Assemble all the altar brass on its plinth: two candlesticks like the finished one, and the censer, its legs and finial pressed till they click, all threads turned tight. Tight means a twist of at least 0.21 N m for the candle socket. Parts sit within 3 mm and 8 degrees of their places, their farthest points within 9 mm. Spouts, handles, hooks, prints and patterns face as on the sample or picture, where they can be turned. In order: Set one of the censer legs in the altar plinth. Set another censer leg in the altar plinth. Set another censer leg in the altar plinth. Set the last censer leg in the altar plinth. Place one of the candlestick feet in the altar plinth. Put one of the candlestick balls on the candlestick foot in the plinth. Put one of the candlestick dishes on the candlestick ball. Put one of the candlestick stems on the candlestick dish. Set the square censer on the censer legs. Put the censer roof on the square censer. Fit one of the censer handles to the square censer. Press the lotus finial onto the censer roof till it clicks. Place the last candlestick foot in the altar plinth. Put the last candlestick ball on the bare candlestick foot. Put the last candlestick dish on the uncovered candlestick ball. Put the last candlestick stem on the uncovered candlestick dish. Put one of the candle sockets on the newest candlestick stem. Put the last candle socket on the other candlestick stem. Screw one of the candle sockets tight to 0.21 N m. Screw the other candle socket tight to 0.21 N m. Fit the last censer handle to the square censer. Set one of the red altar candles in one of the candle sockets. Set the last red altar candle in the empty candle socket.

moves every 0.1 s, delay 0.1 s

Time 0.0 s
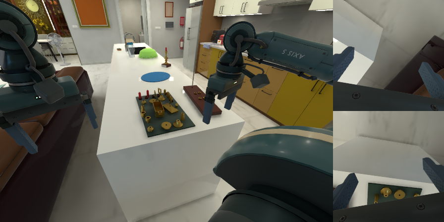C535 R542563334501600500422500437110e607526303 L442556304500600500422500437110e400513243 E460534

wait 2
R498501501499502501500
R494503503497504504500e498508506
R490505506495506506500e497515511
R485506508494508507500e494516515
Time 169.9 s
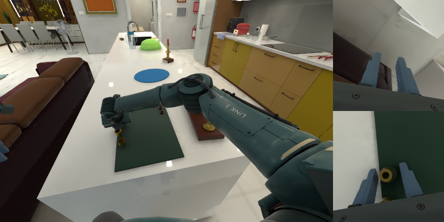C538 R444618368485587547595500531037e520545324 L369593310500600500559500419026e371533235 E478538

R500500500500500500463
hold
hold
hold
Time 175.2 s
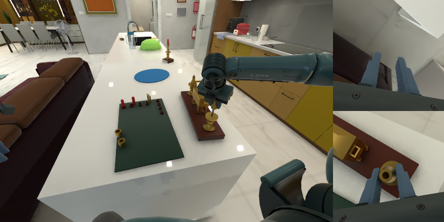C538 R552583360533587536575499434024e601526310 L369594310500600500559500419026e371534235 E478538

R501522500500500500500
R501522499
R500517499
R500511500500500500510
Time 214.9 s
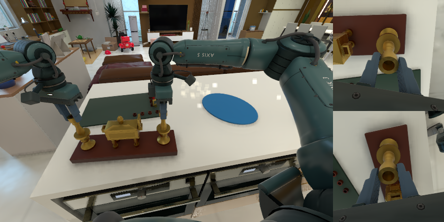C538 R498578341499600500510500401034e571523325 L419577335500600500402500518031e391531265 E478538

hold
hold
R500500500500496500500 L500500500501496500500
R500500500500477499500 L500499500501477500500
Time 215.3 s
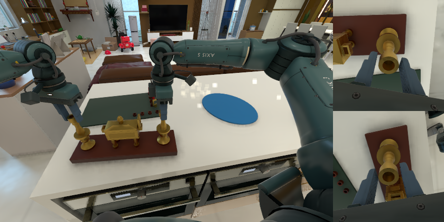C538 R498578341499600500512500401038e571523325 L419577335500600501401500516038e391531265 E478538

R500500500500456499500 L500499500500457500500
R500500500500445500500 L500500500500446500500e501494500
R500500500500443500500 L500501500500443500500
R500500500500443499500 L500500500500443500500
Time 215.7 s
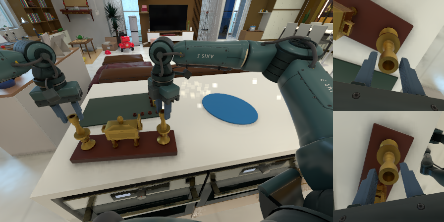C538 R498578341499600499574500433038e571526326 L419577335500600501415500448038e391529265 E478538

R500500500500443499500 L500500500500443500500
R500501500500443499500e501501500 L500500500500444500500
R500500500500443500500 L500500500501443500500
R500499500500443500500 L500500500501443500500
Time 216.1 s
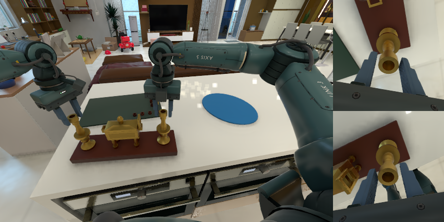C538 R498578341500600500600500510038e571527326 L419577335499600500481500402038e391529265 E478538

R500500500500444500500 L500500500500444500500
R500500500500443499500 L500500500500443500500e501494499
R501500500500443499500 L500500500500443500500
R500500500500443499500 L500500500500444500500
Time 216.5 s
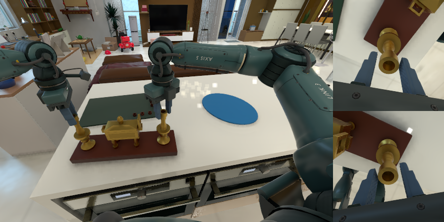C538 R498578341501600500552500586038e570529327 L419577335500600499567500426038e392527265 E478538

R500500500499443500500 L500500500501444500500
R500500500499443500500 L501500500501443500500
R500500500500443500500 L500500499500443500500
R500500500500443500500e500500500 L500500500500443500500e502494500
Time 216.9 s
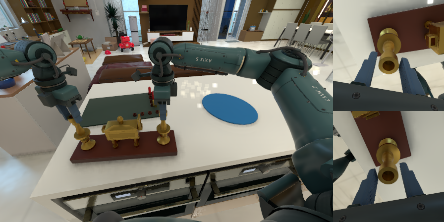C538 R498578341500600500472500596038e570531327 L419577335500600499600500499038e392526265 E478538

R500501500500443499500 L500500500500443500500
R500500501500443499500 L500500500500443500500
R499500500500443500500 L500500500500444500500
R500500500500444500500 L500500500500444500500
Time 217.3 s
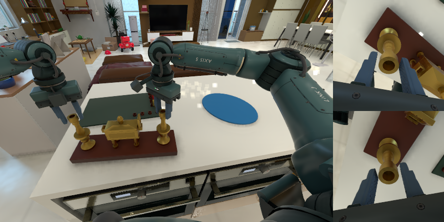C538 R498578341500600500415500553038e570532327 L419577335500600499575500566038e392524265 E478538

R500500500500444500500 L500500500500443500500
R500500500500443499500 L500500500500443500500e502492499
R500500500500443499500 L500500500500443500500
R500500500500443500500e500500500 L501500500500443500500
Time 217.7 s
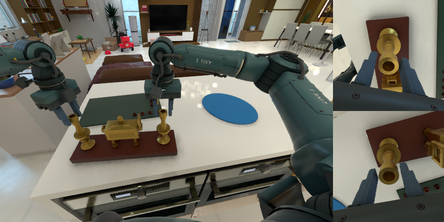C538 R498578341500600501404500474038e570534327 L419577335501600500503500600038e393521264 E478538

R500500500500443500500 L500500500500443501500
R500500500500443499500 L500500500500444501500
R500500500500447499500 L500500500500447500500
R500500500500466500500 L500500500500466500500
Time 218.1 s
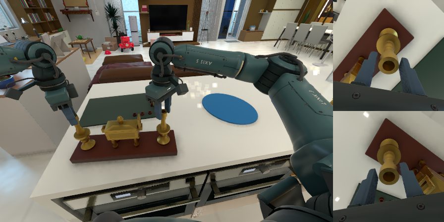C538 R498578341499600500459500409038e570535327 L419577335500600500425500566038e393519264 E478538

hold
R500500500500498500500
R500500500500500500462 L500500500500500500462
hold
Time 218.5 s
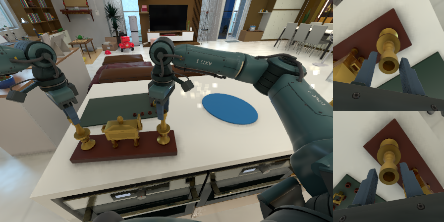C538 R498578341499600500463500407038e571535327 L419577335500600500422500563034e394519264 E478538

hold
hold
hold
hold
R500500500500523500500 L500500500500523500500
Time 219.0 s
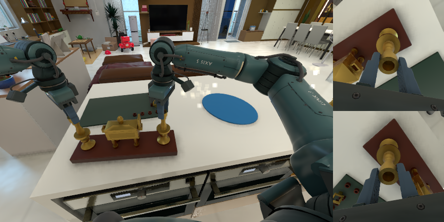C538 R498578341499600500463500407029e571535327 L419577335500600500422500562029e394519264 E478538

R500500501500546500500 L500500500500546499500
R500500501500557500500e501493499 L500500500500556499500
R500500501500557500500 L500500500500557500500
R500500501500557500500 L500500500500557500500
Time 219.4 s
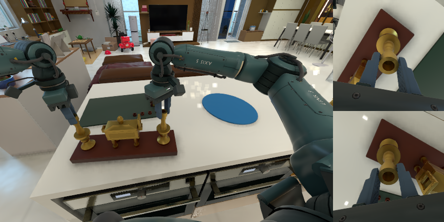C538 R498578341500600500416500446029e570533327 L419577335500600500473500596029e393521264 E478538

R501500501501558500500 L500500500499558499500
R501500501501558501500 L500500500499558500500
R501500501501557501500 L500500500499557500500
R501500501501557501500 L500500500499556500500e500502501
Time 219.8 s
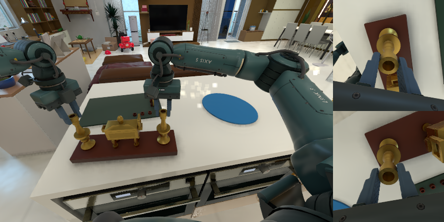C538 R498578341501600500403500526029e570533327 L419577335500600500554500584029e392524264 E478538

R501500501501557501500 L500500500499557500500
R501500501501557501500e501494499 L500500500499557500500
R501500501501557501500 L500500500499556500500
R501500501501557501500 L500500500499556501500
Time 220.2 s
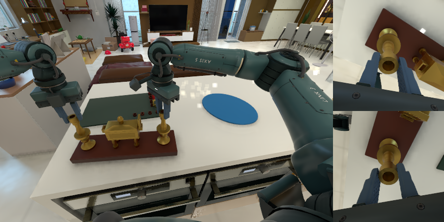C538 R498578341501600499454501589029e570531327 L419577335500600500598499518029e392525265 E478538

R501500500501558500500 L500500500499557501500
R501500500501557500500 L500500500499557501500
R501500500501557500500e503493498 L499500500499557501500
R501500500501557500500 L499500500499557501500
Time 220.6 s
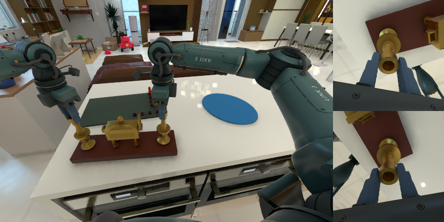C538 R498578341501600498544501590029e570530327 L419577335501600500574500432029e391527265 E478538

R501500500502557500500 L499500500500557501500
R501500500502557500500 L500499500500557501500
R501500500501557500500 L500499500500557501500e501499501
R501500500501557500500 L500499500500557501500
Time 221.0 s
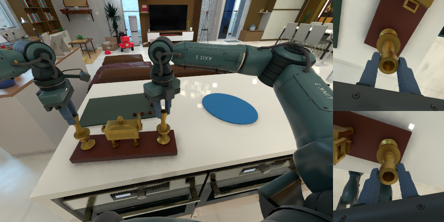C538 R498578341500600498592501538029e571528326 L419577335501600500510500401029e391528265 E478538

R501500500501557500500 L500499500500557501500
R501500500501557500500e502492498 L500499500500557501500
R501500500501557500500 L500499500501557501500
R501500500501557499500 L500499500501557501500
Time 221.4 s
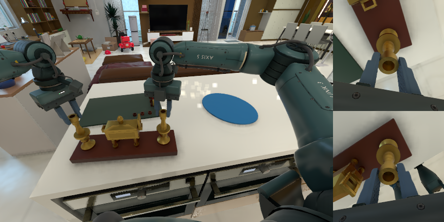C538 R498578341499600498591500457029e571526326 L419577335501600500433500425029e391530265 E478538

R501500500501557499500 L500499500501557501500
R501500500501558499500 L500499500501557501500
R501500500501553499500 L500499500501553500500
R501500501501534499500 L500499500501534500500
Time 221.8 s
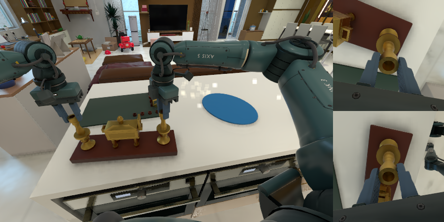C538 R498578341499600499522500402029e571524325 L419577335500600500400500506029e391531265 E478538

hold
L500499500501502500500
R501500501501500499500
hold
R501500501501500499510 L500499500501500500510
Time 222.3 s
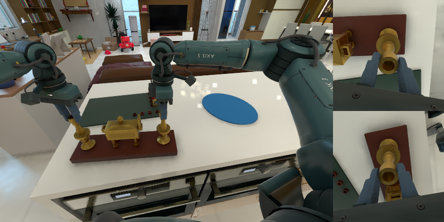C538 R498578341499600499510499400029e571524325 L419577335500600500402500518029e391531265 E478538

L500499500501500500509
R500501500
hold
R499500499500496500500 L500501501500496500500
